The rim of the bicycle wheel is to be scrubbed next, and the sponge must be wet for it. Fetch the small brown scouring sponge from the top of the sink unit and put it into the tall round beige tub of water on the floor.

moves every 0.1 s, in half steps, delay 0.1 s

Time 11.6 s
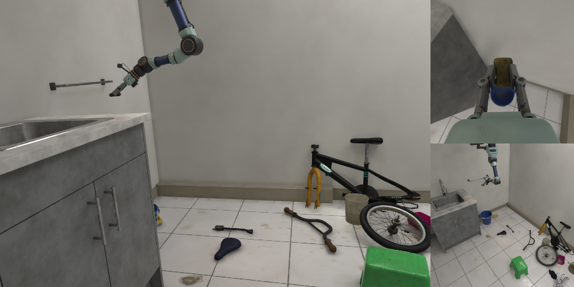C513 R359522710421560495494500600028e473468684

B474499439
B472499434
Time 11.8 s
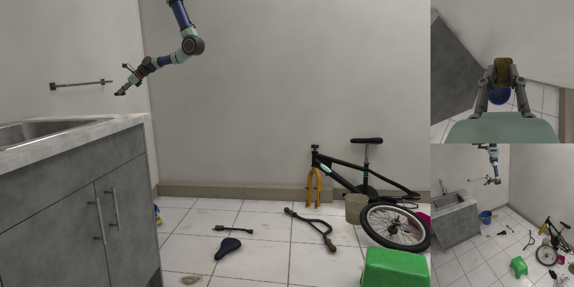C513 R363522721420560502502500600028e475468686

B471499430
B470499428
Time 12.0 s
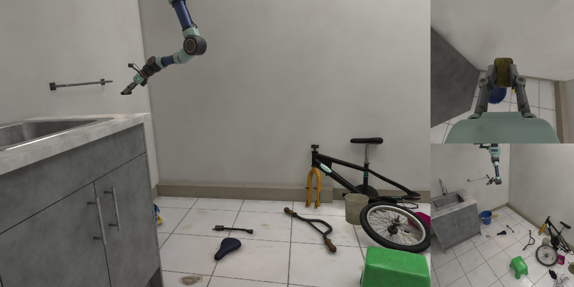C513 R370522734421560510513500599028e478468687

B469499425
B467499422
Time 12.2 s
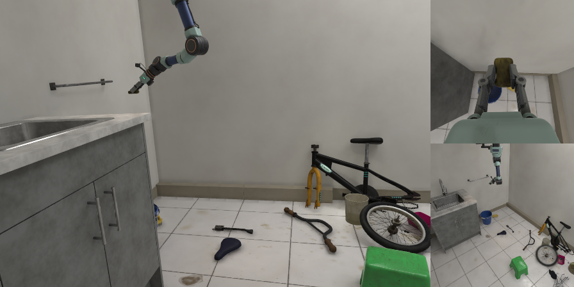C513 R379522747423560519524500597028e481468688

B466499420
B466499418
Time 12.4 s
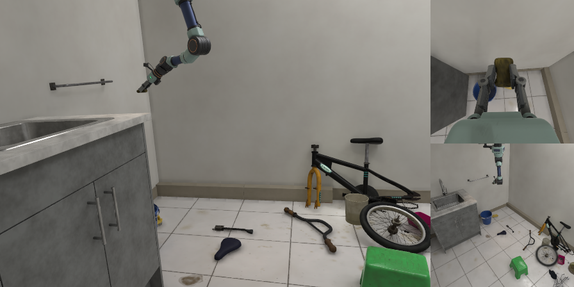C513 R386522757424560525532500595028e482468689

B465499416
B465499416
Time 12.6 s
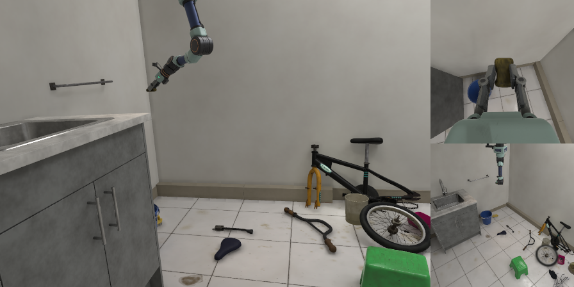C513 R403522772429560537547500588028e487468689

B465499416
B465499416
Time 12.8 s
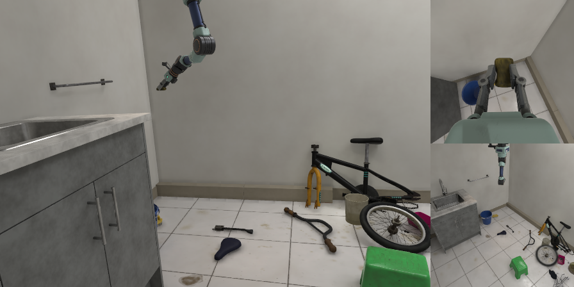C513 R418522782435560546558500582028e491468690

B465499416
B465499416
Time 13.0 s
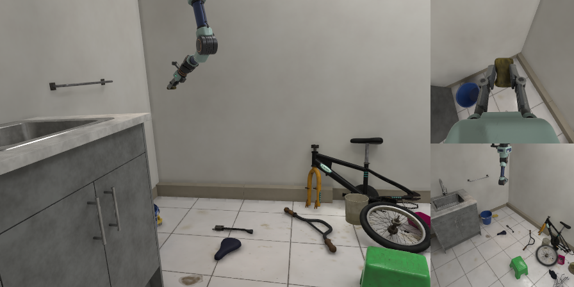C513 R434522790441560554568500573028e494468689

B465499417
B466499419
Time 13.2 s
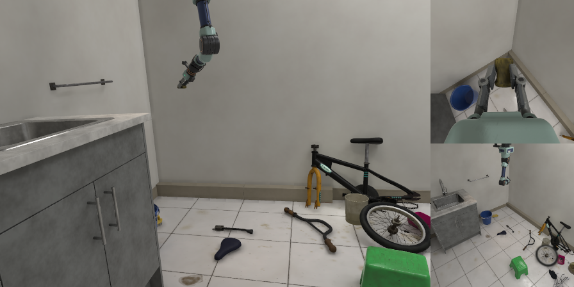C513 R450522796449560561577500564028e497468688

B466499419
B467499421
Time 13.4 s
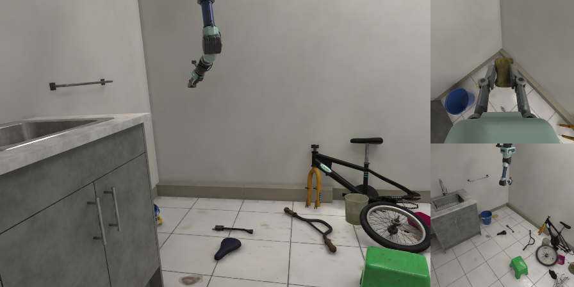C513 R467522800456560567584500554028e500468687

B468499423
B470499427
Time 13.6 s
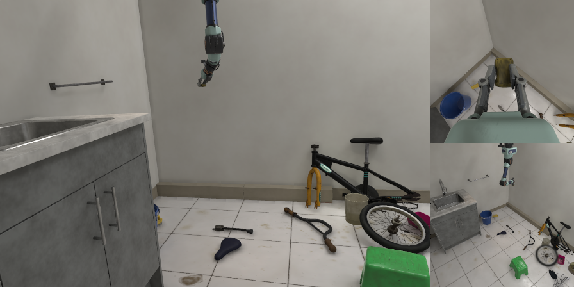C513 R484522802465560572590500544028e503468686

B472499432
B473499434
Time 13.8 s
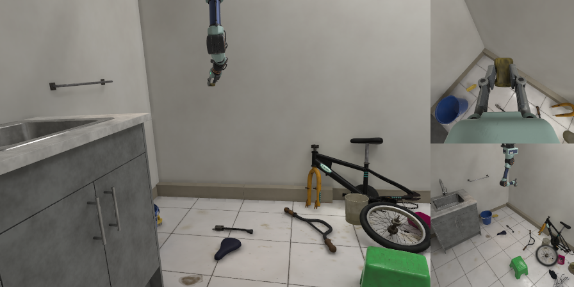C513 R498522802473560575594500534028e505468684

B474499438
B476499444
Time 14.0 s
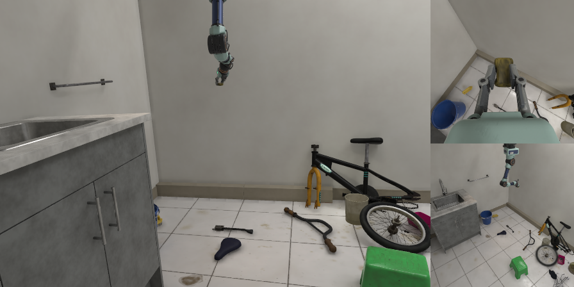C513 R512522800480560577597500524028e507468682

B478499447
B480498451
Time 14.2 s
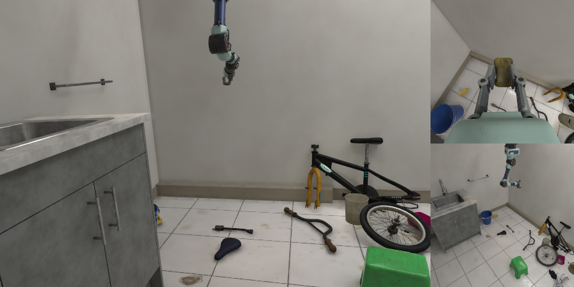C513 R524522798487560579599500516028e509468681

R500500500 B482498456
B484499463
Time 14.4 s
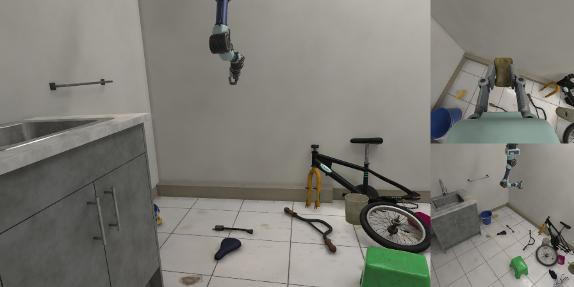C513 R533522795493560579600500509028e510468680

B487499469
B489499473
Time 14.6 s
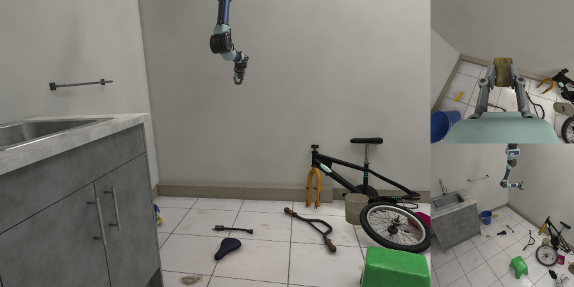C513 R541522792497560580600500504028e511468678

B492499479
B494500486
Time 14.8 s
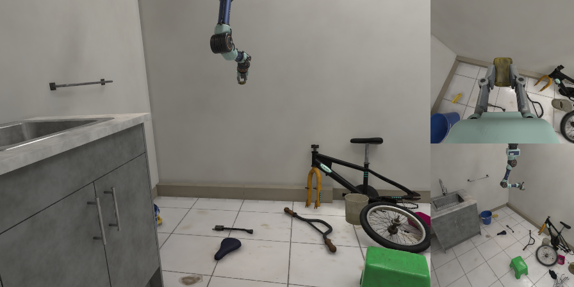C513 R545522790500560580600500500028e511468678

B496500492
hold
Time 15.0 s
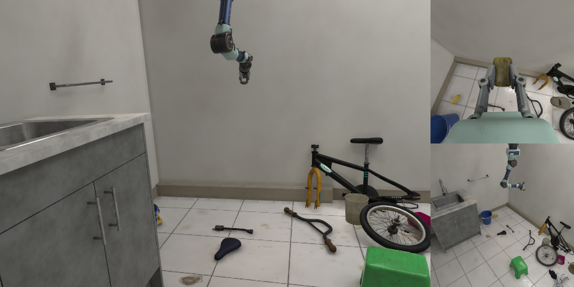C513 R548522789502560580600500498028e512468677

B497498499
B493494500
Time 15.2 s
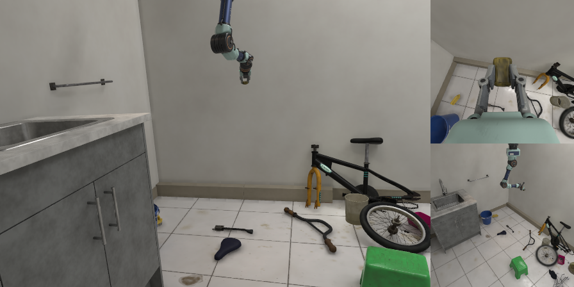C513 R548522789502560580600500497028e512468677

B487490500
B481486500
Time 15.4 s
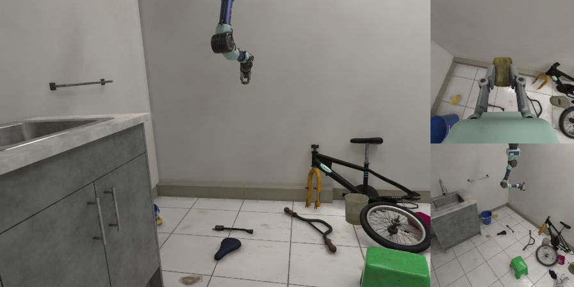C513 R551522789502560580600500497028e515468677

B476483500
B472479500
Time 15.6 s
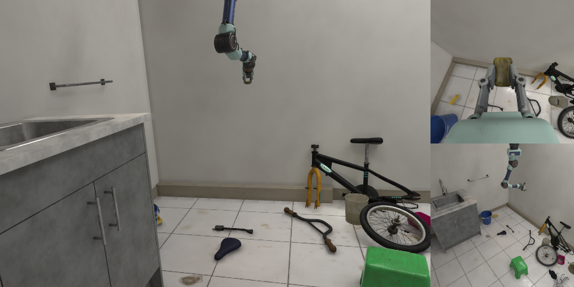C513 R556522788502560580600500497028e521468676

B468476500
B463472500
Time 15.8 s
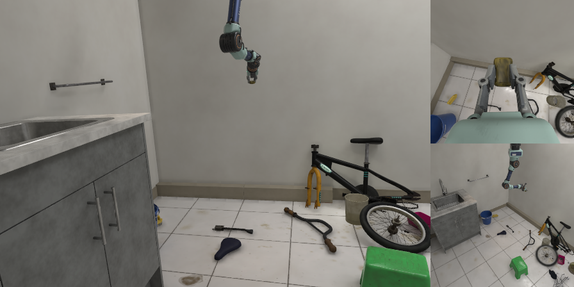C513 R563522786502560580600500497028e530468674

B460470500
B456468500
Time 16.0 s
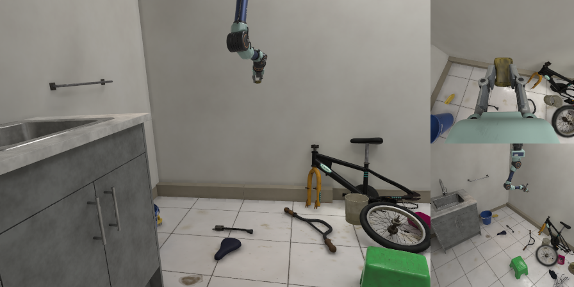C513 R571522785502560580600500497028e535468673

B453466500
B450463500
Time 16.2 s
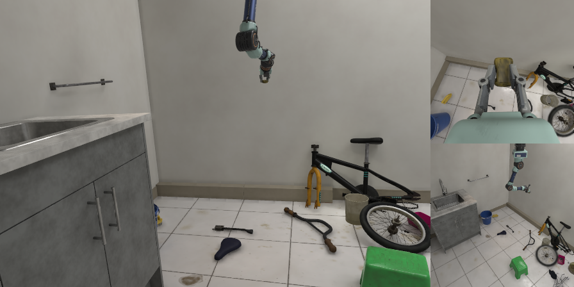C513 R586522782502560580600500497028e553468670

B447460500
B446459500
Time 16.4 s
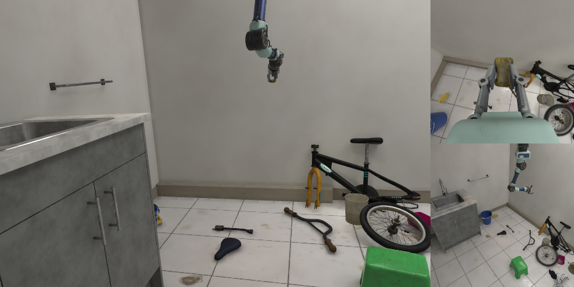C513 R600522780502560580600500497028e567468668

B443457500
B442457501
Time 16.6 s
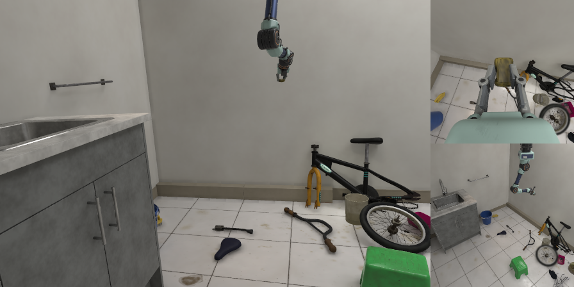C513 R610522778502560580600500497028e574468666

B441457501
B442457500
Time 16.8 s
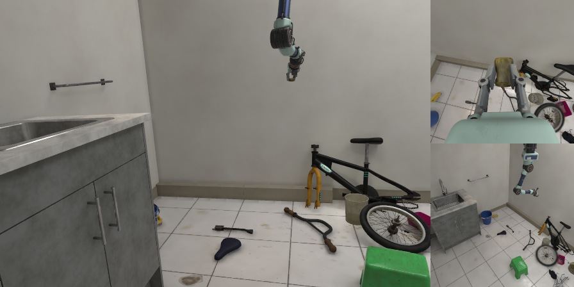C513 R630522774502560580600500497028e598468662

B443457500
B442456500
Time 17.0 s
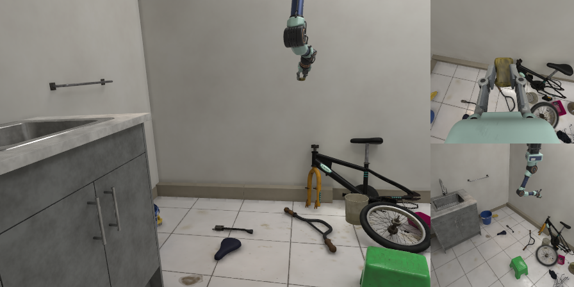C513 R642522772502560580600500497028e605468661

B443458500
B444458500
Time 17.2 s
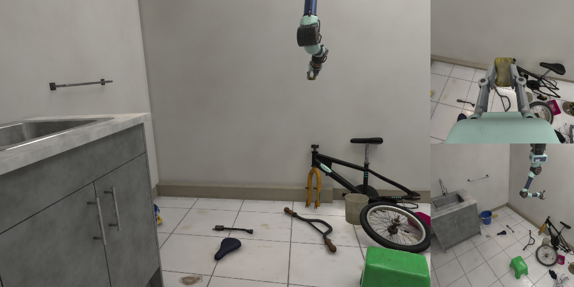C513 R661522769502560580600500497028e629468657

B446459500
B449462500
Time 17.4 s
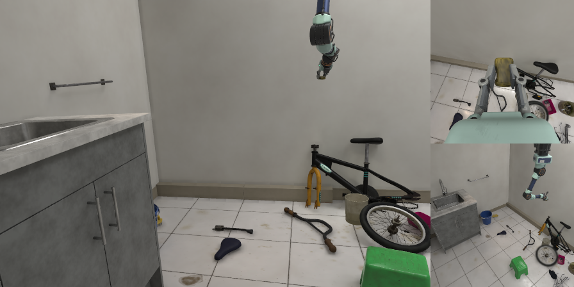C513 R677522766502560580600500497028e643468654

B451464500
B455467500
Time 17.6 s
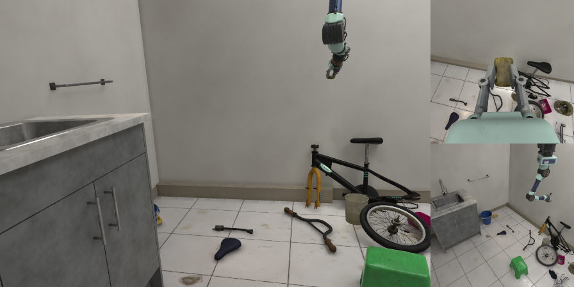C513 R690522764502560580600500497028e656468652

B458469500
B462472500
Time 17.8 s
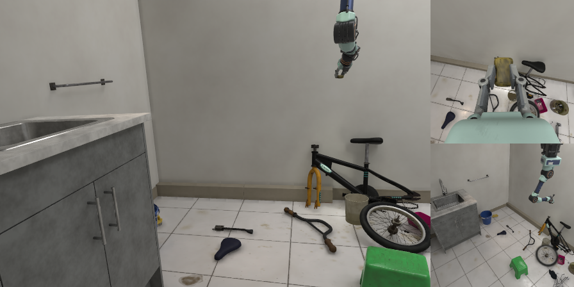C513 R702522762502560580600500497028e668468650

B466474500
B470478500
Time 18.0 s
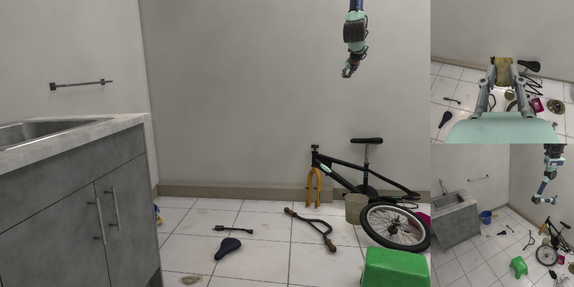C513 R711522760502560580600500498028e677468648

B475481500
B480485500
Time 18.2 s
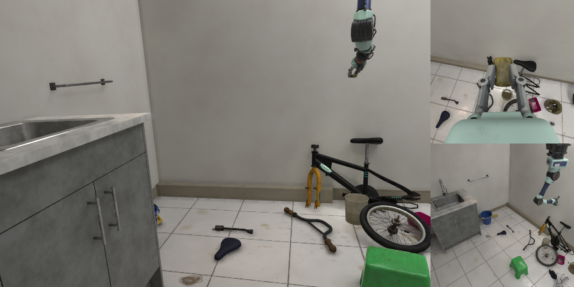C513 R719522759502560580600500498028e684468647

B485489500
B490493500
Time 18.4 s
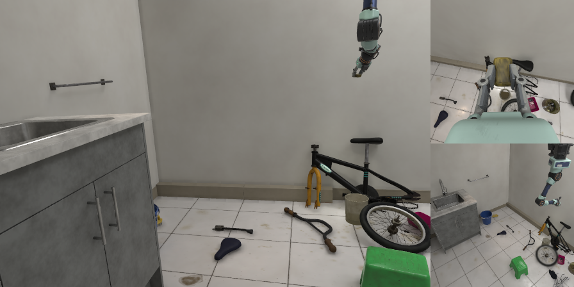C513 R724522758502560580600500498028e688468646

B495497500
hold
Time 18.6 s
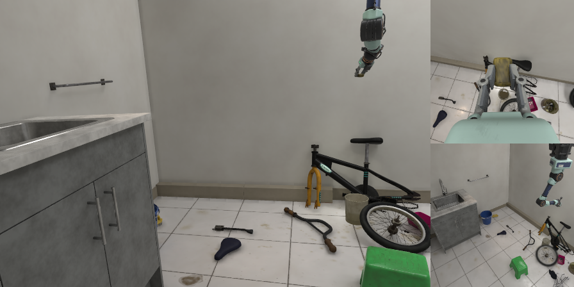C513 R726522758502560580600500498028e690468646

hold
hold
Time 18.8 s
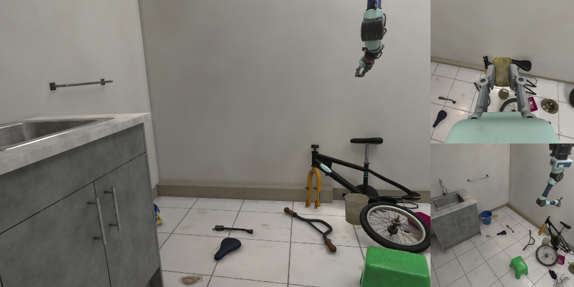C513 R726522757502560580600500498028e690468646

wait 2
R500502500
R500508500e500508500
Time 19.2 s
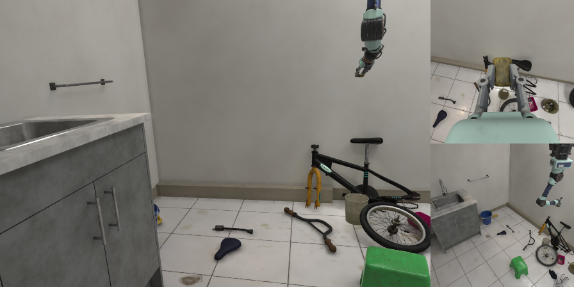C513 R726522757502560580600500498028e690468646

R500514500e500516500
R500520500e500522500
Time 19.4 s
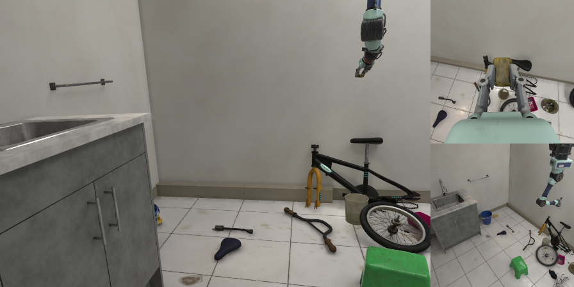C513 R726523758502560580600500498028e690470646

R500526500e500526500
R500532500e500534500
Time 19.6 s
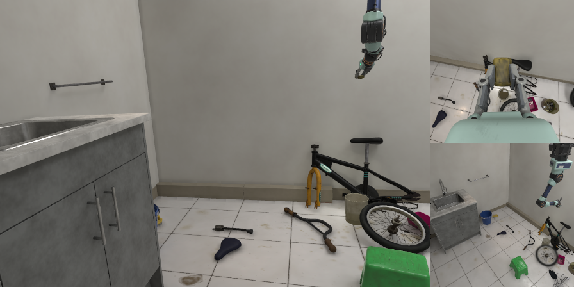C513 R726526757502560580600500498028e690473646

R500538500e500540500
R500544500e500542500
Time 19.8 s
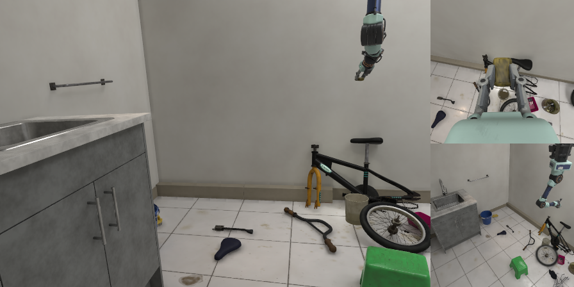C513 R726530758502560580600500498028e690477646

R500550500e500542503
R500550500e500542503
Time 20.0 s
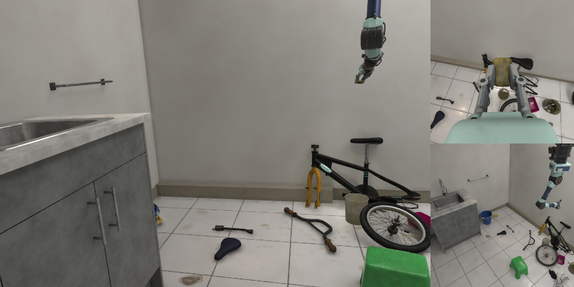C513 R726535758502560580600500498028e690481646

R500546500e500542500
R500544500e500542500
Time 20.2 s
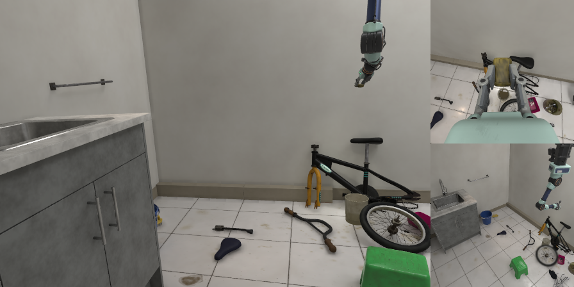C513 R726540758502560580600500498028e690486646

R500542500e500542500
R500540500e500540500
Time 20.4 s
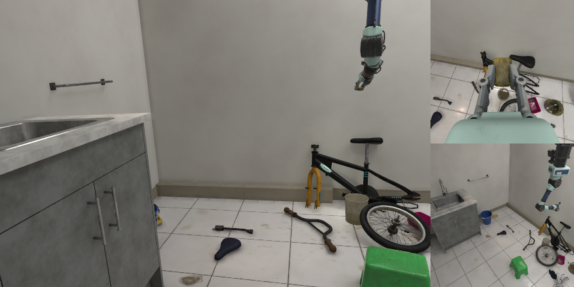C513 R726545758502560580600500498028e690491646

R500538500e498540499
R500538500e498540499
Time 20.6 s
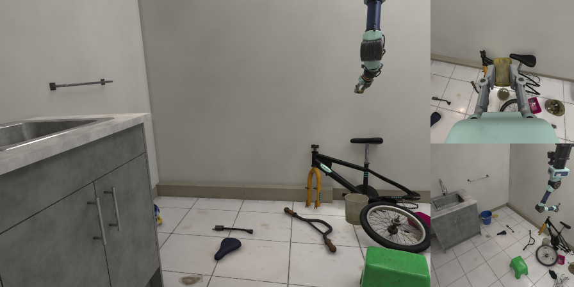C513 R726550758502560580600500498028e690495646

R500542500e500542500
R500540500e500540500
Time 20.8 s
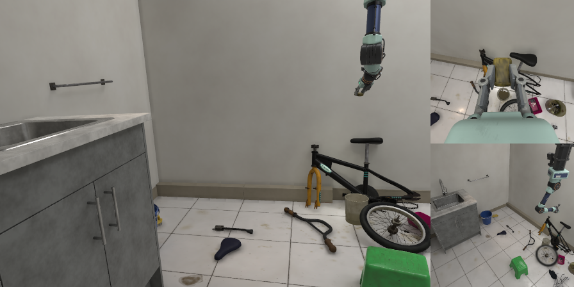C513 R726554758502560580600500498028e690500646

R500540500e500540500
R500538500e498540499
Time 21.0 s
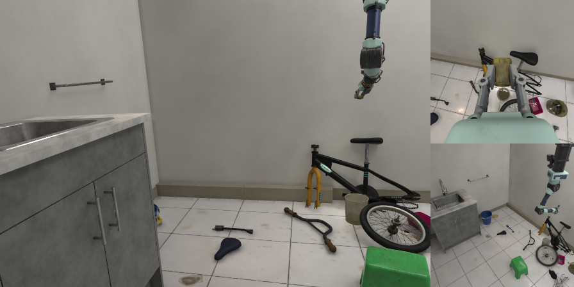C513 R726558758502560580600500498028e690504646

R500542500e500542500
R500542500e500542500
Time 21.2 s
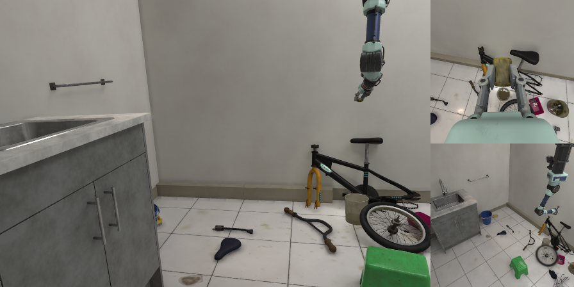C513 R726563758502560580600500498028e690509646

R500540500e498540499
R500538500e498540499
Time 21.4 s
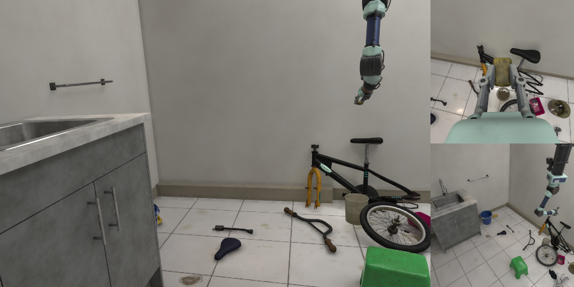C513 R726566758502560580600500498028e690511646

R500542500e500542500
R500542500e500542500
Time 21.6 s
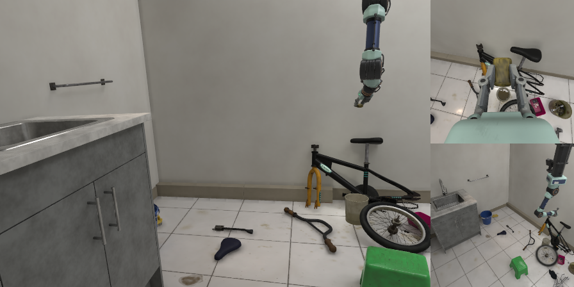C513 R726571758502560580600500498028e690515646

R500542500e500540500
R500538500e498538499
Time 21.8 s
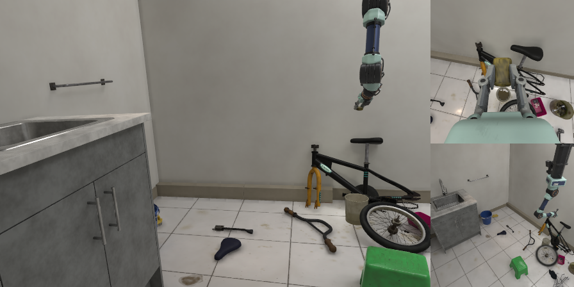C513 R726576758502560580600500498028e690522646

R500540500e500540500
R500542500e500542500
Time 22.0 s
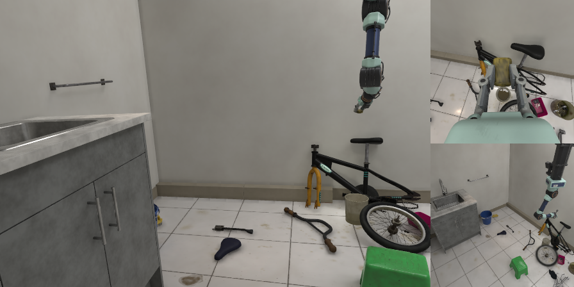C513 R726581758502560580600500498028e690526646

R500540500e498542499
R500540500e498542499
